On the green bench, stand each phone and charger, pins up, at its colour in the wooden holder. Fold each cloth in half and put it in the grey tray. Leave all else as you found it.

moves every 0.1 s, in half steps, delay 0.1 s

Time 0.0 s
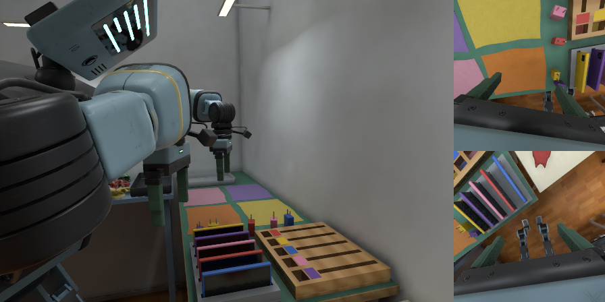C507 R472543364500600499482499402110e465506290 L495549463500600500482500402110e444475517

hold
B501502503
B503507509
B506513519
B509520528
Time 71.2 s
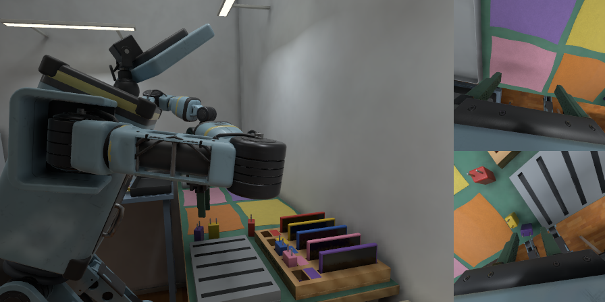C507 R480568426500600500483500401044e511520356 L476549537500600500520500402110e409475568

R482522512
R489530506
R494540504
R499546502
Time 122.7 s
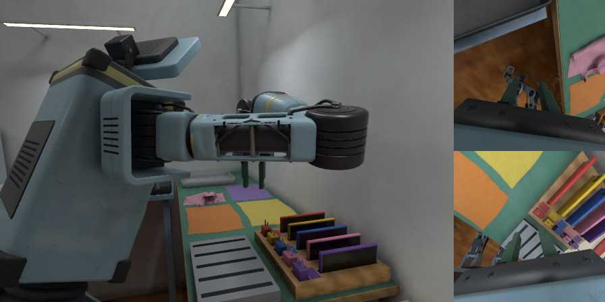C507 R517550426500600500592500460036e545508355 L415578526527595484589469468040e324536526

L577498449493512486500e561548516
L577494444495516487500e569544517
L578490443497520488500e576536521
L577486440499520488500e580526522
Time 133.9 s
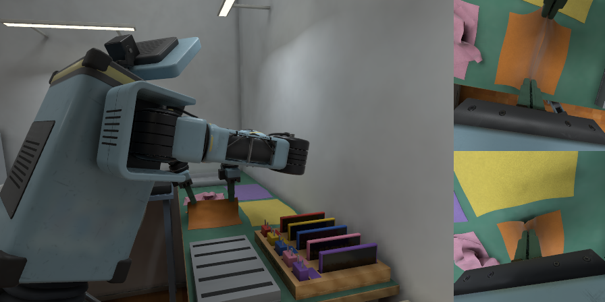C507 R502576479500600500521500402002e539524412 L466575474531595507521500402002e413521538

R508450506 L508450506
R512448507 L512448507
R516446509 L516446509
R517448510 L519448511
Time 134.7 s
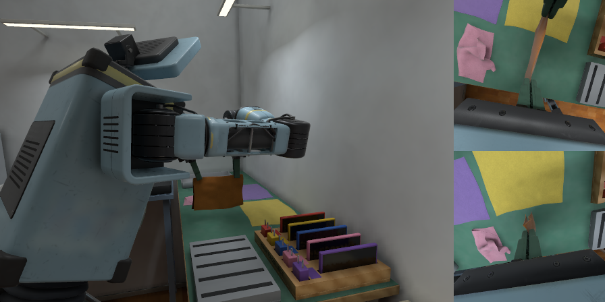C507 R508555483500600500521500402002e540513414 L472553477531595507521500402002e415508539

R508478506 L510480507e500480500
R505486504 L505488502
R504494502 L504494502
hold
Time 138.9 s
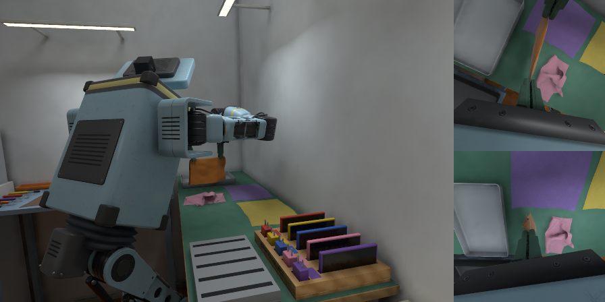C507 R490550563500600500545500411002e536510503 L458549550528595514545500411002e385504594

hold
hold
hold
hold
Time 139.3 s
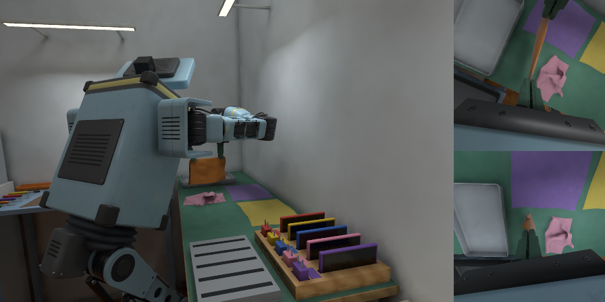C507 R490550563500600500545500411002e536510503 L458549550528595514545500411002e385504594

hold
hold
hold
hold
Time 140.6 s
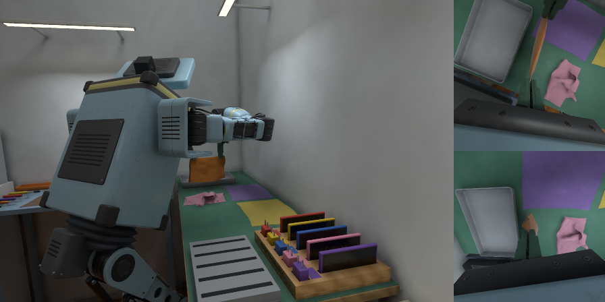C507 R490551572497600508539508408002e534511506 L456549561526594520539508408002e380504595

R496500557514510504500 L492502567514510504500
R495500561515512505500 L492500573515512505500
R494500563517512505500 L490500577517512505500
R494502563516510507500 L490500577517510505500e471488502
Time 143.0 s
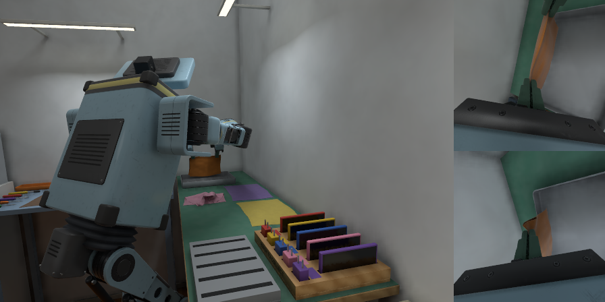C507 R482557626487582556518557420002e512519522 L447556620518578560518557420002e362504597

hold
hold
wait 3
R501506498 L501506498
R502514496 L501514498
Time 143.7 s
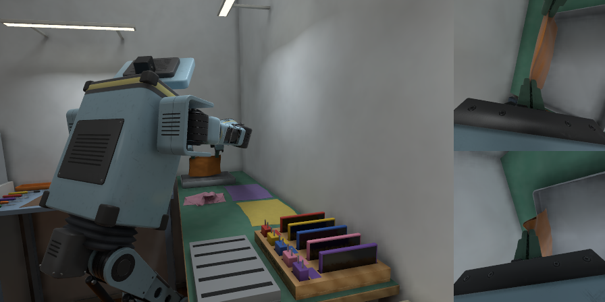C507 R482557626487582556518557420002e512519522 L447556620518578560518557420002e362504597

R502522496 L502520496
R502524495 L501524494
R502528490 L502528490
R502530486498502499500 L502530486
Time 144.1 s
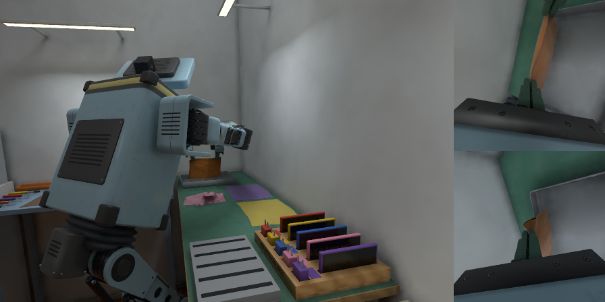C507 R483561625487582556518558420002e513521521 L448560619518578560518557420002e362506597

R504530480 L504530480498502499500
R506530476496500500500 L505530474
R506532472 L508532473496500500500e515508500
R506532472496500498500 L508532473496500500500e515510500
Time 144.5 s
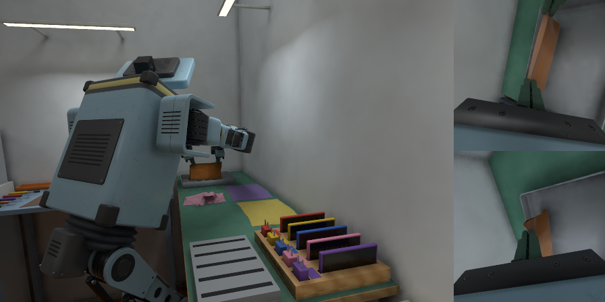C507 R483567622488582555518557419002e516525519 L448566616519579559518556419002e364510597

R508532473496500498500 L506532472496500498500
R506530472496500500500 L506530472496500498500
R506528472496500500500 L505528474496500500500
R507526475495500498500 L507526475496500500500
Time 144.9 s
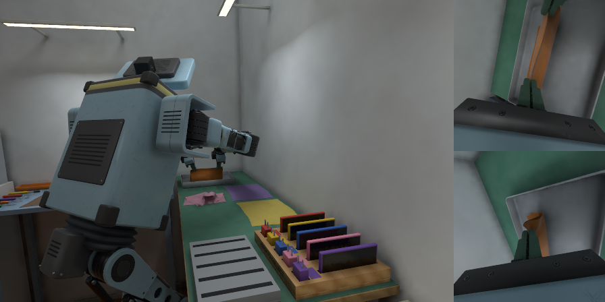C507 R485574615489584552518554417002e520529515 L450574609519580556518554418002e366513597

R507526475495500498500 L506526472495500498500
R504526476494500499500 L505524474495500498500
R505524474494500499500 L505524474494500499500
R507522475494500499500 L507522475494500499500
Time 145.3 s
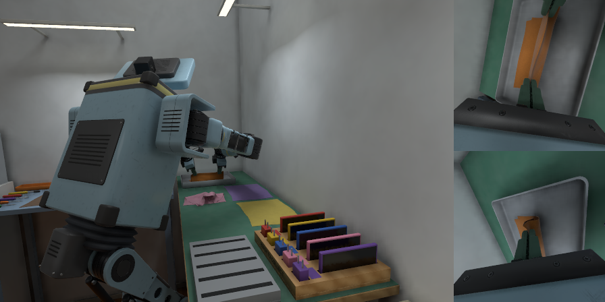C507 R486580609489587549519550415002e522531512 L451579603520582553519550416002e368517596

R507522475494500499500 L507522475495500498500
R505522474 L507522475495500498500
R506522476496500498500 L504522476496500500500
R504520480495498498500 L504518480496500500500e510506498
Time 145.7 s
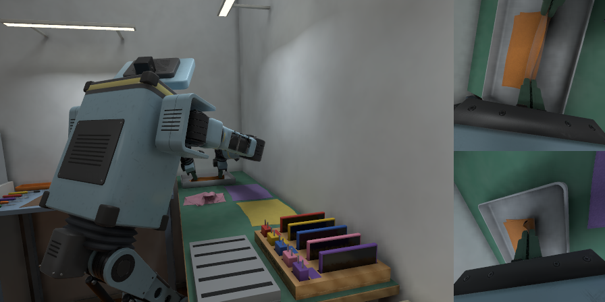C507 R487585604490588545519547413002e525533509 L452584598521584550519546413002e370520595

R504512486 L504514486e507502499
R502508490498500499500 L502508490498500499500
L501506494
hold
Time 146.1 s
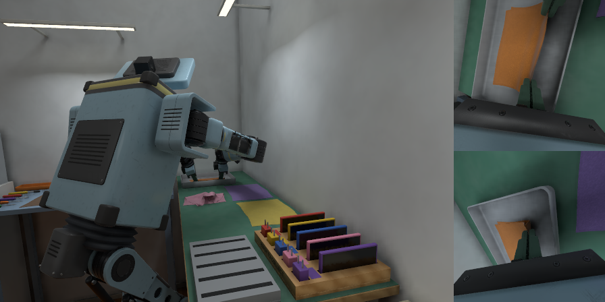C507 R488588601490590543520544413002e526534508 L453587595521585548519544413002e372522595

R500500500
hold
R500500500500500500516 L500500500500500500516
hold
hold
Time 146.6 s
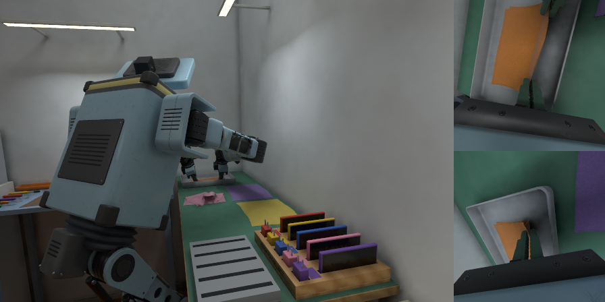C507 R488588600491590543520544412012e526534507 L453587594521585548520544412011e372522595

hold
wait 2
R501492498 L501492498
R501484494 L501482494
R503474488 L503474488
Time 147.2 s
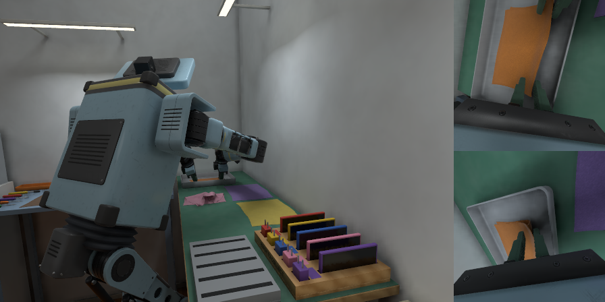C507 R488587600491590543520544412018e526534507 L453586594521585548520544412018e372522595

R505470485 L505470485
R505464485496500500500 L505466483496500498500
R504464482492500499500 L503462484492500499500
R503456477488500497500 L503456479487500499500
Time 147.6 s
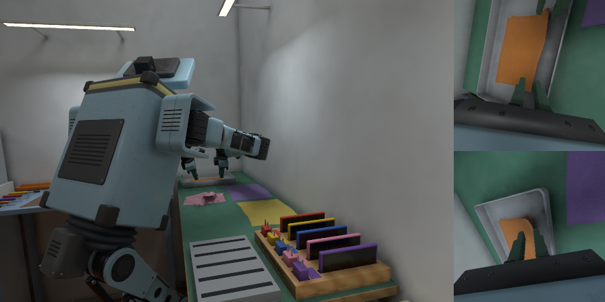C507 R489580597491591541520542412018e529531506 L454579590522586546520542412018e373519595

R504452471484500497503 L504450471484500497504e497474503
R505456454478500495500 L505456454480500496500e497478503
R503466438476500494506 L504464436476500494507e499488502
R502480422476500494500 L501480419476500494500e506500501
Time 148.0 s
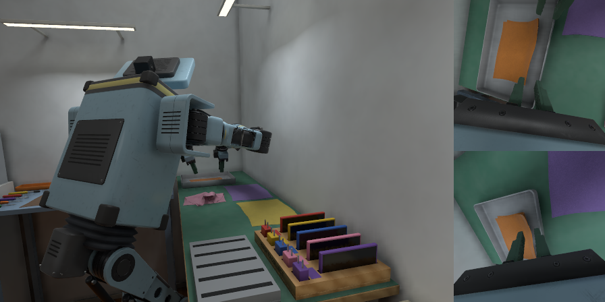C507 R490571589494595529521530407027e531524506 L454570582524591535521530407027e372514596

R499488412478500495505 L498488411478500495505
R499494408478500495500 L497492409480500496500
R498496411477500497504 L496494411480500496504
R495498421479500497500 L496496420482500496500
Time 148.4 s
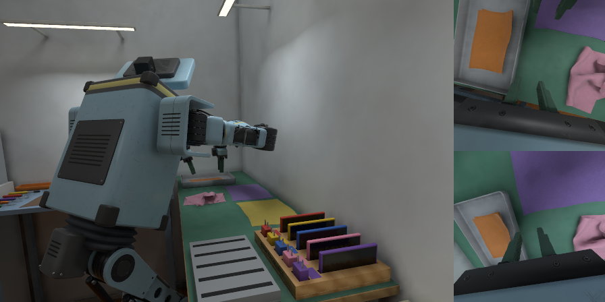C507 R489568570497599514522515403036e536521502 L454567564527594520522515403037e374516596

R498498431484500497503 L497496433484500497500
R499498443486500496500 L498498445486500498500
R498498455488500497500 L500498456488500497503e513504495
R499500469492500499500 L499498469492500499500
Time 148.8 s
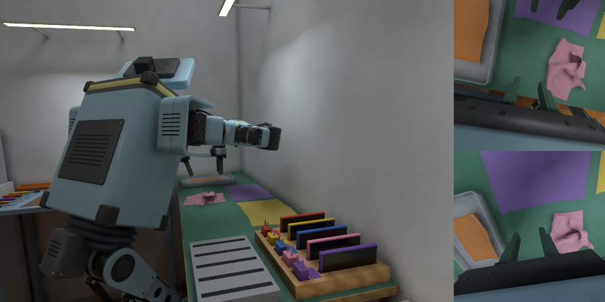C507 R489567556500600503522503402039e539520497 L453566550529595510522503402040e378519595

R500500480496500500500 L498498479
R500502489 L500500489498500499500
R499500497
hold
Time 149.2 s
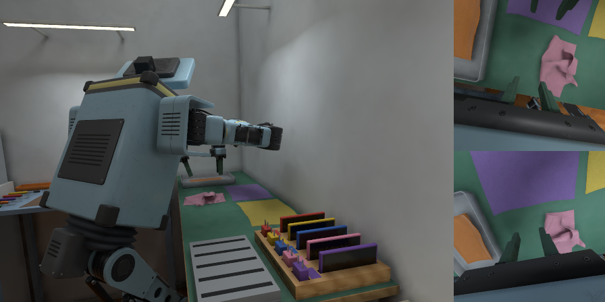C507 R489567553500600501522501402039e540520496 L453566546530595507522500402040e380519594

hold
R500502496498504499500 L500502496
R502504490498508499500 L500504491500498500500
R502506481500512500500 L498506484500496500500
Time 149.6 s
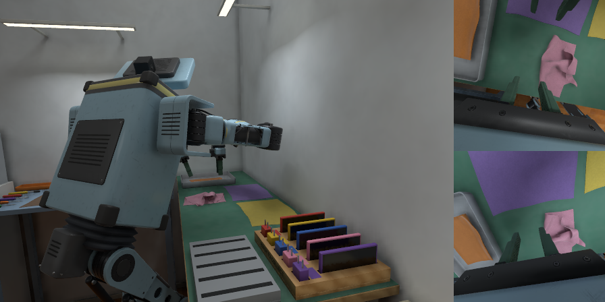C507 R489568552500600500520500402039e540520496 L453566546530595507522500402040e380519594

R504506476500516500500 L498508479500492500500
R505510469500522500500 L499512473500490500500
R505512463500526500497 L501514468500490500497
R504514456500530500500 L501516463500488500500
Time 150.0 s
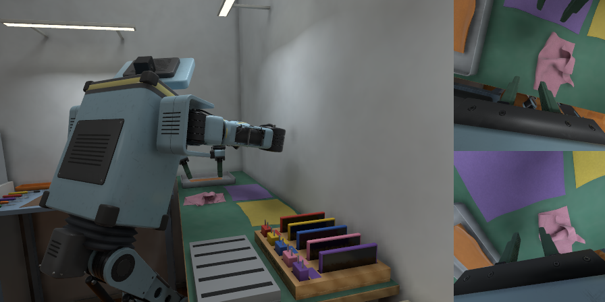C507 R489569547500600500506500400039e542521493 L453568541530595509528500404040e384521593

R506514452499534502497 L499516458500486500500
R507516450499536502500 L498516455500486500500
R507516450500536500500 L498516455500486500500
R506516452500534500500 L499518458500486500500e542516479
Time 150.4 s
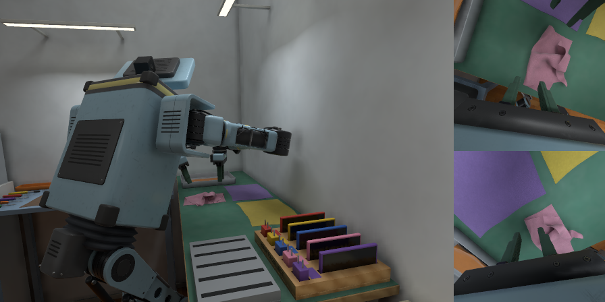C507 R491573536500600500481500402035e546524485 L452572532529595512537500407037e392525589

R506516457500532500497 L499518462500486500497
R505516465500528500500 L500516471500488500500
R504518471498524499500 L500518476498490499500
R502526475498514499500 L502526477
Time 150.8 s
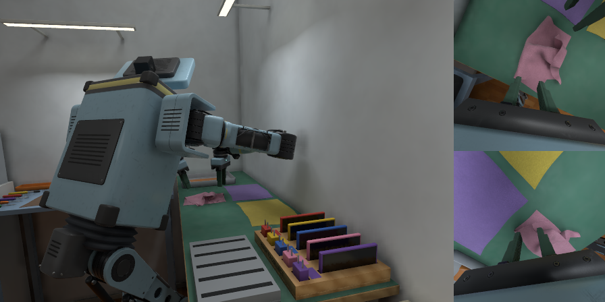C507 R492576528500600501459501409032e549526477 L452576525528595515546500411034e400529585

R502536477 L502534475
R502540481 L501538478
R502540486 L503536484
R500532491 L502528490
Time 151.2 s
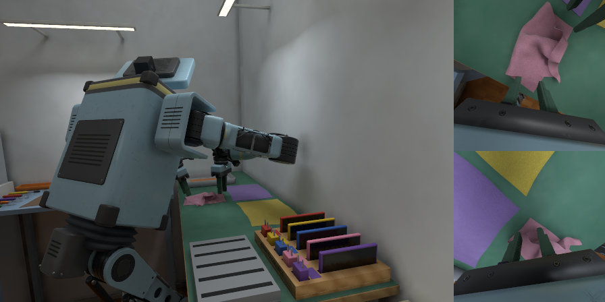C507 R492584523501600500456500410032e549529472 L453583520528595515548500412034e403535581

R500520496e503502493 L501520494
R499510497
hold
R500500500
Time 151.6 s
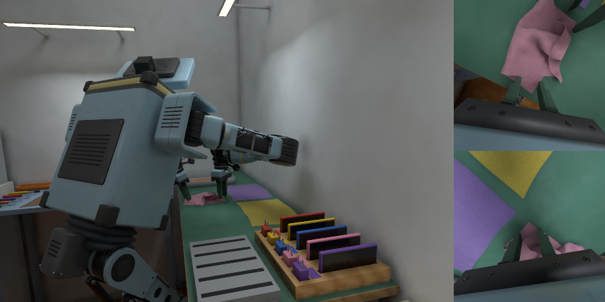C507 R492588522501600500456500410032e549531471 L453586519528595515548500412034e403537580

hold
R500500500500500500497 L500502500
R499506502 L500506500
R497512501 L499512502
R497514501 L498514504e499498502
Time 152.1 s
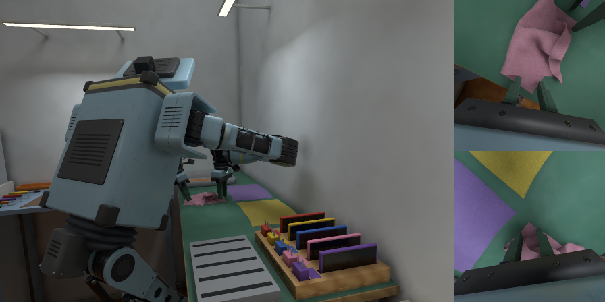C507 R492588522501600500456500410029e549531471 L453587519528595515548500412034e403538580

R497512501 L499512502e500498500
R500512500 L499510502
R500510500 L498512499
R500510500 L500512500
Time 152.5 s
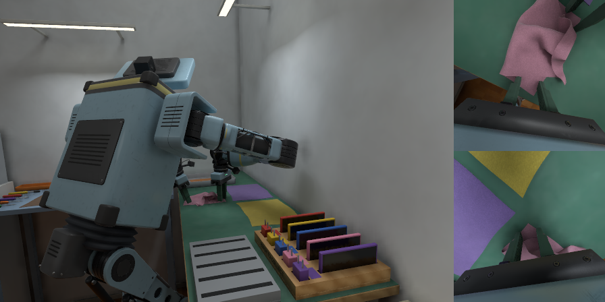C507 R492591522501600500456500410029e548532471 L453590519528595515548500412034e403538580

R500508500 L500508500
R500506500 L500504500
hold
L500504500499500502500
hold
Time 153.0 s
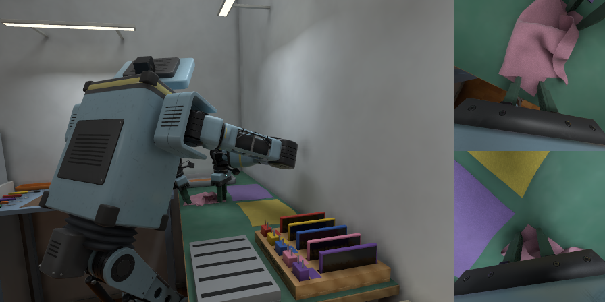C507 R492592522501600500456500410029e548533471 L453591519528595515548500412034e402539580

hold
R501506498500500500495 L500504500500500500494
R499506497 L501506498
R499506497500500500495 L502506496500500500493
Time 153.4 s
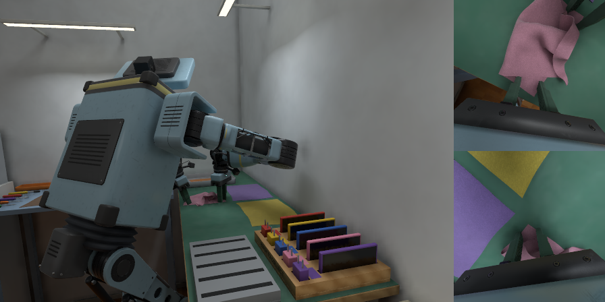C507 R491592522500600500456500410024e548533471 L453591519527595515548500412030e402539580

R499506497500500500492
R499506497 L502504496500500500495
R500506496500502500494
L502506496497500501495
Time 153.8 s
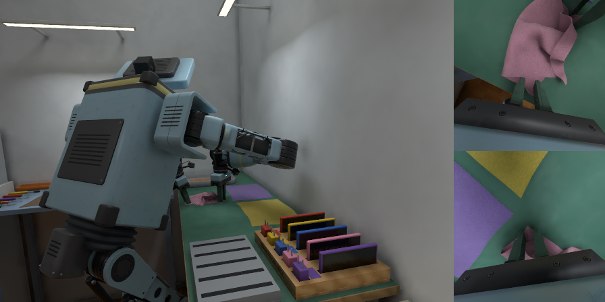C507 R491592522501600500456500410016e548533471 L453591519527595516548501412019e403539579

R500506496500500500497
L502506495500500500495
R500506496500500500497 L502504495500500500500
R498506495 L502506495499500502497
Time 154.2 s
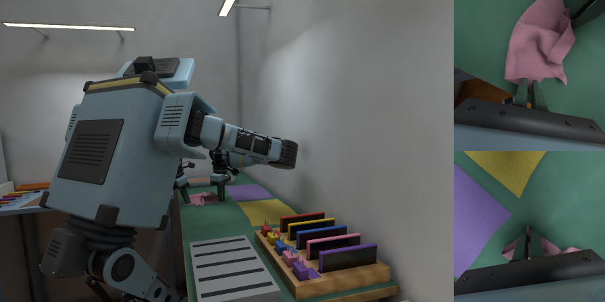C507 R491592521500600500456501410007e548533470 L453591519527595515548500412009e403539579

R498506495499500502497 L502506495
R499506493497500501500 L502506496498500499497
R497506492
L502506496
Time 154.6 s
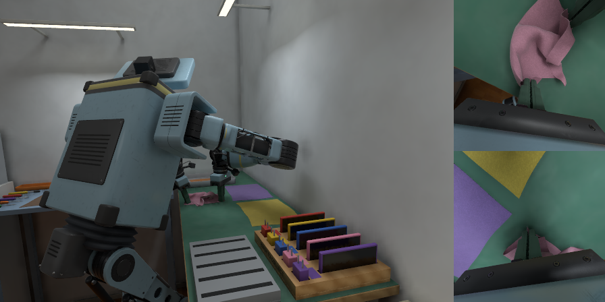C507 R491592521500600501455501410002e548533470 L453591518527595515548500412002e404539578

hold
hold
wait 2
R498498495 L502498496
R498490495 L502490496
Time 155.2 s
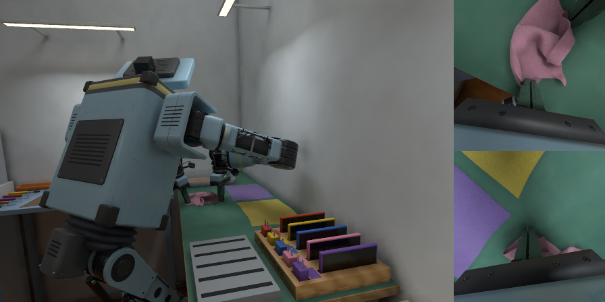C507 R491592521500600500455500410002e548533470 L453591518527595515548500412002e404539578

R501480498 L501480498
R501472498 L500472500
R500466500 L500466500
R499460502 L500460500
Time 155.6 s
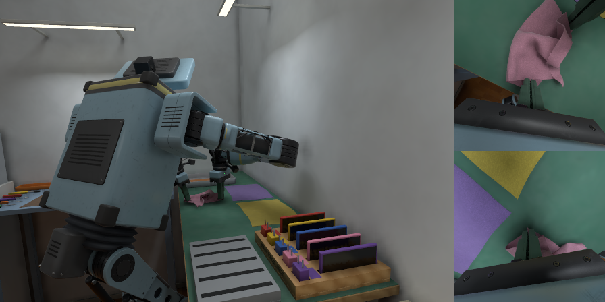C507 R490587520500600500455500410002e549532470 L454586517527595515548500412002e405538578

R501456503 L499456502e511472505
R501456503 L498456504
R500456504 L499454506
R497452507 L499454508e507458510
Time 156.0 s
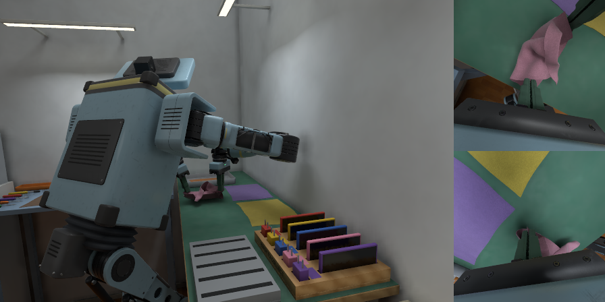C507 R490578521500600500455500410002e550528472 L453577518528595515548500412002e406533580

R495446511 L497448512e506434516
R495442515 L498442514e502434516
R496440518 L497438516e497428516
R496438518 L496438518e493428516
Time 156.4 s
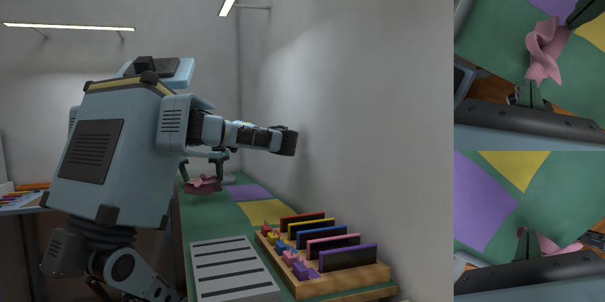C507 R490566523500600500456500410002e550522476 L453565521528595515548500412002e407522582

R496438520e498462525 L495440522
R494440524e494458528 L494440524
R494442528e495448526 L494442528
R494446533e492448527 L494444533
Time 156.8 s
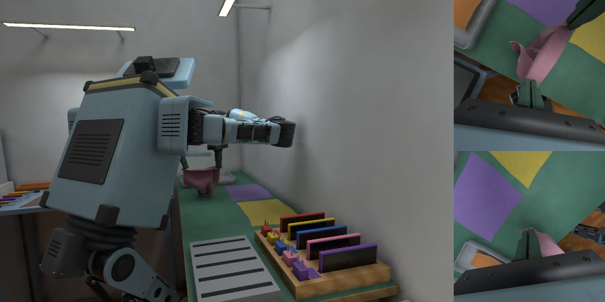C507 R489553528500600500455500410002e549515482 L452552525528595515548500412002e404509586

R492446538e485456533 L493448541e461462518
R490452542e483456534 L491452544e450446519
R490456548e481450533 L490456548e447450516
R488460552e478458534 L489460550
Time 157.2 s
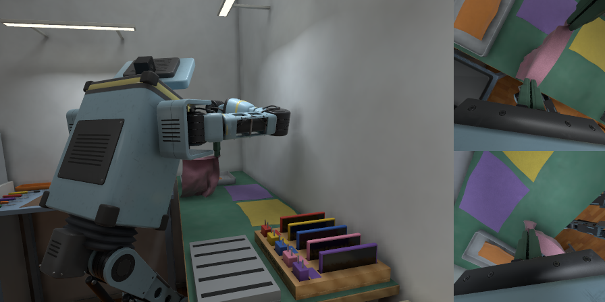C507 R487542536500600500455500411002e546504488 L450541534528595515548500412002e396500590

R489464554 L489464554
R488470556e473470536 L490468557
R488472558e469458535 L489472559502500501500
R488472558e471464531 L488474558
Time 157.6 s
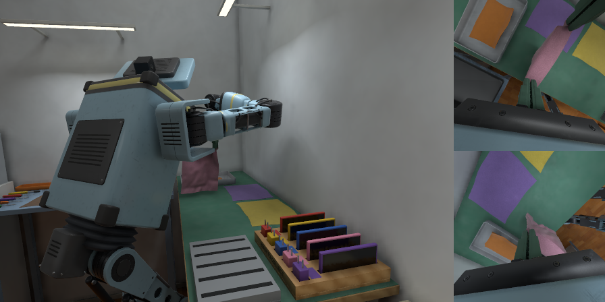C507 R485534548500600499455499411002e541496496 L448533545528595514548499412002e384496594

R489474554 L487474555
R490478548 L489478550
R492482542 L491482544
R494482539 L494482539
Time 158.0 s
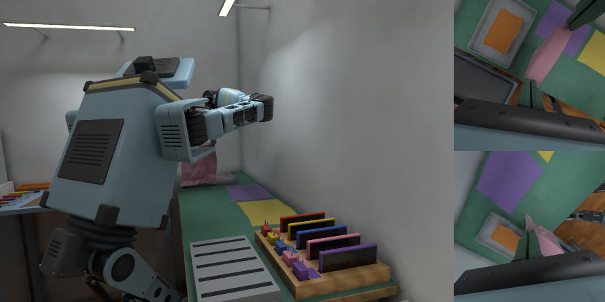C507 R482529559500600499455499410002e534491504 L445528557527595515548500412002e374496596

R494486533 L494486533
R493488525 L494488524
R496492518 L496492518
R497494512 L499494513
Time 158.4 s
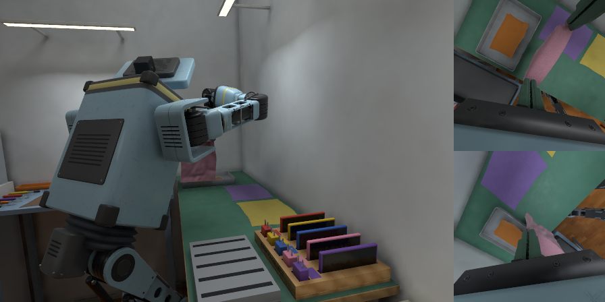C507 R481526566500600500455500410002e529489508 L444525563527595515548500412002e368496596

hold
hold
hold
hold
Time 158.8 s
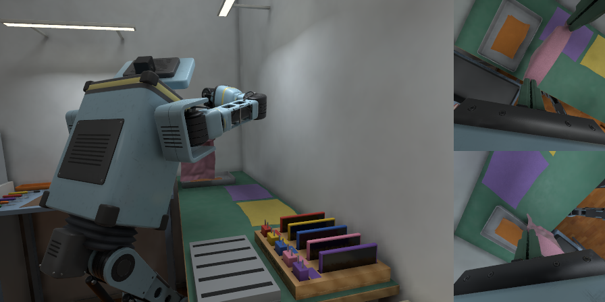C507 R481525567500600500455500410002e528488509 L444525564527595515548500412002e367496596

hold
hold
hold
hold
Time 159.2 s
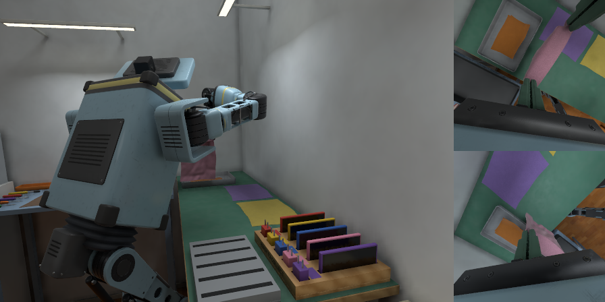C507 R481526567500600500455500410002e528488509 L444525564527595515548500412002e367496596

hold
hold
hold
hold
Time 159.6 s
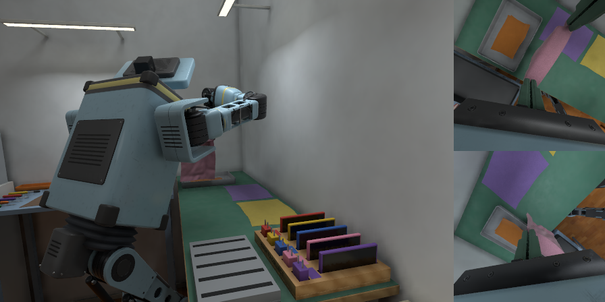C507 R481526567500600500455500410002e528489509 L444525564527595515548500412002e367496596

hold
hold
hold
hold
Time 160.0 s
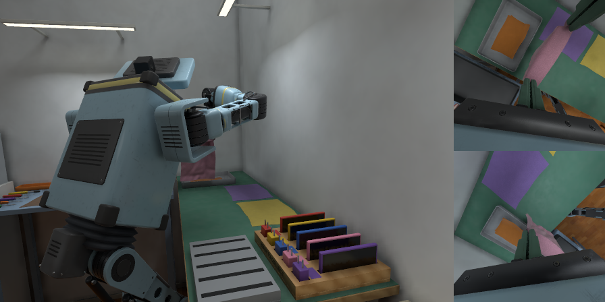C507 R481526567500600500455500411002e528489509 L444525564527595515548500412002e367496596

hold
hold
hold
hold
R501506503 L498506504
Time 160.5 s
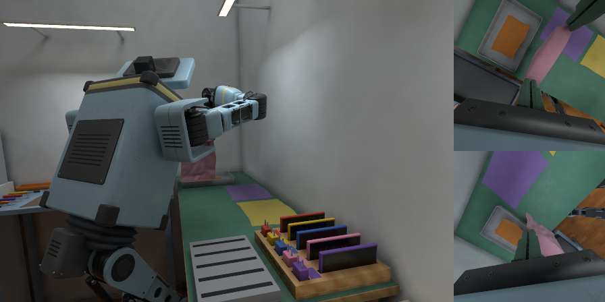C507 R481526567500600500455500411002e528489509 L444525564527595515548500412002e367496596

R499514506 L498514505
R499524508 L499524508
R497530507 L499530506
R499536497 L502536496
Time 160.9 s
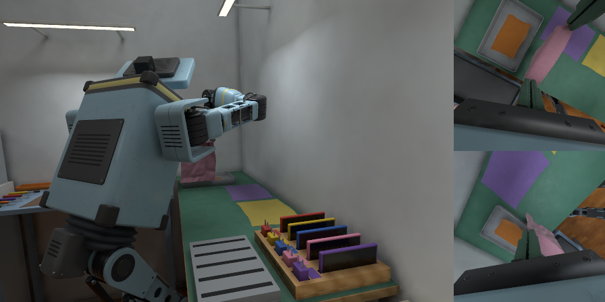C507 R481528568500600500455500411002e528490510 L444527565527595515548500412002e366497596

R505540485 L503540484
R508542473 L505542474
R508542466 L508542466
R507542464 L510542463
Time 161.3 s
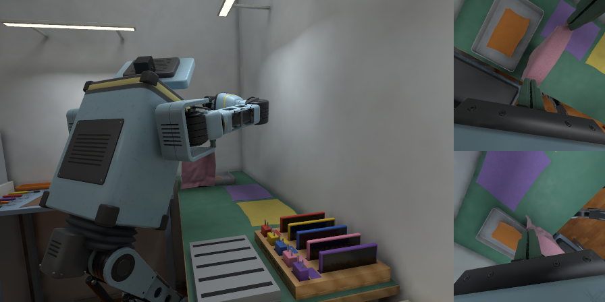C507 R481537565500600500455500411002e531494508 L444536562527595515548500412002e368502597

R510542463 L508542462
R511542461 L509542460
R511542461 L509544460
R509544460 L509544460e536518494
